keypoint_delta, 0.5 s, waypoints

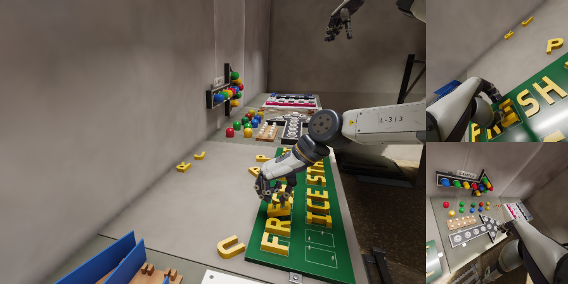R 488 -48 1015, 0 100 0, -25 0 97, 96, tips 15 -12 123, 21 106 124, 4 106 125, -13 107 122, -28 104 102. L 149 349 527, 0 100 0, 94 0 -35, 20, tips 16 -30 123, 23 -65 125, 6 -65 124, -10 -40 64, -21 -39 58. Base. Camera 413, -1 34 94, 100 3 0

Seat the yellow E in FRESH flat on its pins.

R500500500 L500503500512501495489501504t500507501i500495500m500495501r500500502l501500501 B500500500
